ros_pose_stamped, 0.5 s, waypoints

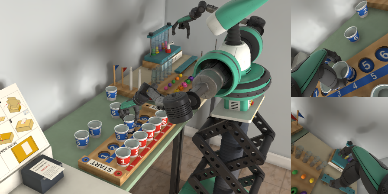R 491 -422 308, 6 0 -100, 100 0 6, 82, tips 15 -1 124, 24 95 125, 6 95 126, -10 41 66, -22 39 60. L 427 292 92, 1 2 -100, -100 0 -1, 47, tips 15 -13 124, 24 -74 125, 6 -75 125, -10 -43 56, -22 -42 51. Base. Camera -322 1481 998, 42 -76 -49, -87 -50 2
right_pose: {position: {x: 0.4912, y: -0.4222, z: 0.3084}, orientation: {x: 0.706, y: 0.708, z: 0.019, w: 0.022}}
right_gripper: {position: 0.0817}
right_thumb: {thumb_x: 0.0150, thumb_y: -0.0014, thumb_z: 0.1242}
right_index: {index_x: 0.0238, index_y: 0.0955, index_z: 0.1252}
right_middle: {middle_x: 0.0062, middle_y: 0.0950, middle_z: 0.1257}
right_ring: {ring_x: -0.0097, ring_y: 0.0406, ring_z: 0.0658}
right_little: {little_x: -0.0216, little_y: 0.0394, little_z: 0.0595}
left_pose: {position: {x: 0.4265, y: 0.2922, z: 0.0918}, orientation: {x: -0.708, y: 0.706, z: 0.005, w: 0.010}}
left_gripper: {position: 0.0467}
left_thumb: {thumb_x: 0.0150, thumb_y: -0.0130, thumb_z: 0.1244}
left_index: {index_x: 0.0236, index_y: -0.0742, index_z: 0.1252}
left_middle: {middle_x: 0.0063, middle_y: -0.0753, middle_z: 0.1254}
left_ring: {ring_x: -0.0100, ring_y: -0.0427, ring_z: 0.0559}
left_little: {little_x: -0.0219, little_y: -0.0415, little_z: 0.0512}
base: {forward: 0.0000, left: 0.0000, turn_left: 0.000}

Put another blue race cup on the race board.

right_pose: {position: {x: 0.4911, y: -0.4225, z: 0.3084}, orientation: {x: 0.706, y: 0.708, z: 0.019, w: 0.022}}
right_gripper: {position: 0.0821}
right_thumb: {thumb_x: 0.0149, thumb_y: -0.0014, thumb_z: 0.1241}
right_index: {index_x: 0.0238, index_y: 0.0953, index_z: 0.1258}
right_middle: {middle_x: 0.0062, middle_y: 0.0952, middle_z: 0.1257}
right_ring: {ring_x: -0.0097, ring_y: 0.0406, ring_z: 0.0655}
right_little: {little_x: -0.0215, little_y: 0.0394, little_z: 0.0596}
left_pose: {position: {x: 0.4262, y: 0.2920, z: 0.0718}, orientation: {x: -0.708, y: 0.706, z: 0.005, w: 0.010}}
left_gripper: {position: 0.0318}
left_thumb: {thumb_x: 0.0159, thumb_y: -0.0230, thumb_z: 0.1234}
left_index: {index_x: 0.0237, index_y: -0.0696, index_z: 0.1247}
left_middle: {middle_x: 0.0061, middle_y: -0.0702, middle_z: 0.1243}
left_ring: {ring_x: -0.0099, ring_y: -0.0436, ring_z: 0.0557}
left_little: {little_x: -0.0214, little_y: -0.0417, little_z: 0.0520}
